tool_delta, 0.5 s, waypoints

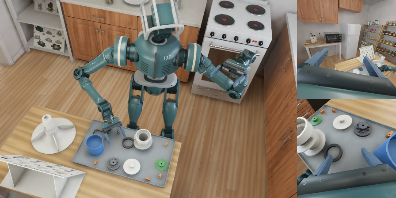R -139 1339 831, 37 71 -60, -85 0 -53, 90. L 383 816 839, -70 7 -71, -69 17 70, 110. Base. Camera 1394, 3 76 65, 100 -4 0

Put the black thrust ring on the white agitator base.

R504462508544500455500 L500500500 B500500500
